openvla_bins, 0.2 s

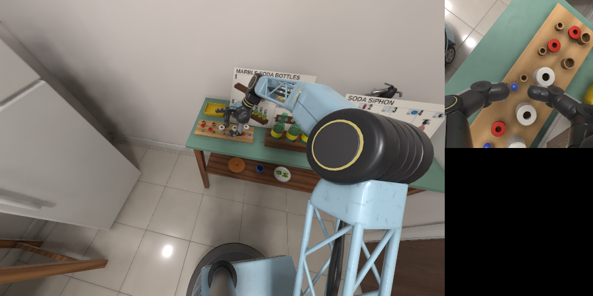R 35 -102 812, -45 56 70, -36 -83 43, 24, tips 0 -25 158, 30 125 157, 0 22 160, -30 121 160. Base. Head 83 55. Camera 675, 0 -57 -82

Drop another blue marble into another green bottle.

126 131 133 127 127 126 39 128 128 128 128 128 128 128 128 128 128 128 128 128 128 128 128 128
